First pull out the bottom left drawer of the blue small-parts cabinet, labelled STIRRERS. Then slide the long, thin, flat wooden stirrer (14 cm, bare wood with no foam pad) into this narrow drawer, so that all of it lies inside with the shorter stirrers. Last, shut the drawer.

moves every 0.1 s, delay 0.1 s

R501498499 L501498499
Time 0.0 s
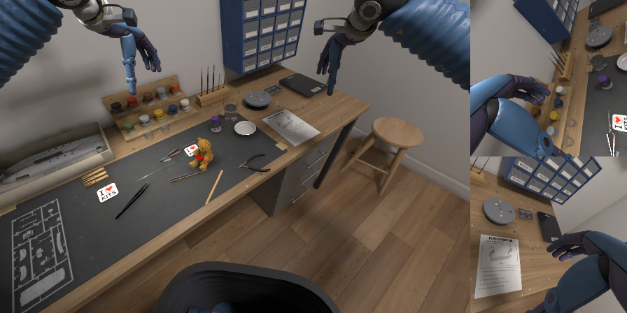C548 R566568388500600500514500599116t515473639i523611642m506611642r489611637e659562301 L437558376500600500486500401116t515527639i523389642m506389642r490388637e333563309

Ri499500500m500498500
Ri497500500m499475498r500488501
Ri495500500m499442479r499450491
Ri494500500m500433453r500428464
Ri495500500m501454450r502439437
Rm502482463r502471445
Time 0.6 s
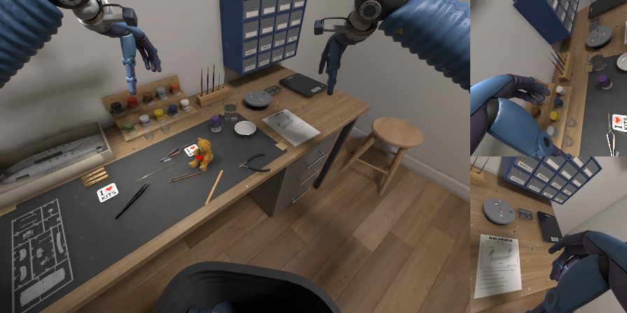C548 R566568388500600500514500599094t515473639i518611642m505553620r489560626e659562301 L437558376500600500487500401116t515527639i523389642m506389642r490388637e333563309

hold
Rm500499492r501500491
Rt500501500
R499500501501498501500t500504502i500496500
R495501504503496502500t500507503i500493500
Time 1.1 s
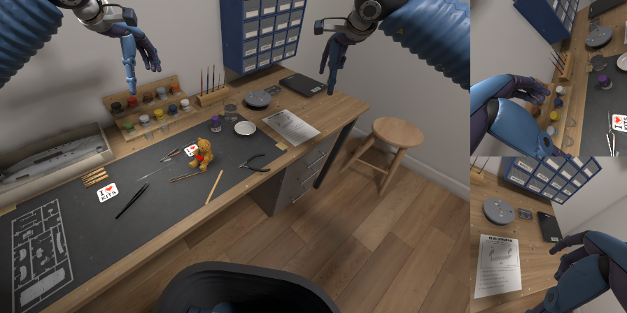C548 R566568388500600500513500599085t515473639i515611642m506535581r491531570e659562301 L437558376500600500487500401116t515527639i523389642m506389642r490388637e333563309

R491503509506493504500t500510502i500490500
R489506514508491506500t500510501i500490500
R490509519510490507500t500508502i500489500
R492510522511489507500t500510500i500489500
R495512525512489507500t500511500i500489500
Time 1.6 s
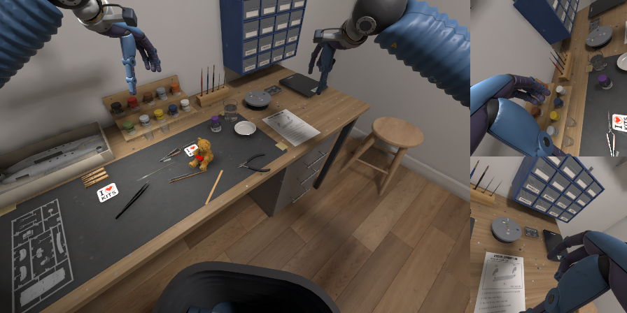C548 R560572397490599512499488599062t515487642i515595642m506535581r491531570e659567299 L437558376500600500487500401116t515527639i523389642m506389642r490388637e333563309

R500513528512490506500t500511500i500490500
R504515531513490505500i500490500
R505517533513490504500i500489500
R502519534514490503500t500505499i500489500
R496519535514491504500t500505500i500489500
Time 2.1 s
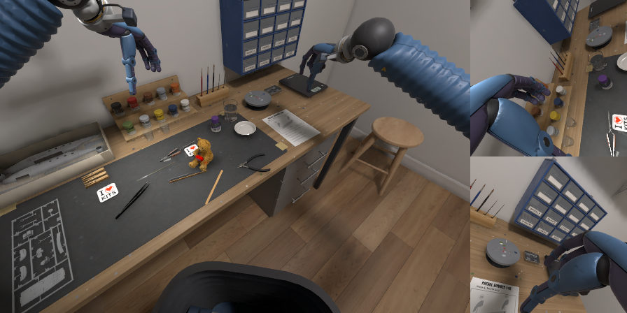C548 R560580414478593530482466592042t515499643i515577642m506535581r491531570e660578295 L437558376500600500487500401116t515527639i523389642m506389642r490388637e333563309

R491517534515492504500t500507501i500489500
R487515533515493505500t500510501i500489500
R485512531515494506500t500511501i500495500
R484510530516495506500t499512501i500496500
R485508529516496506500t499512501
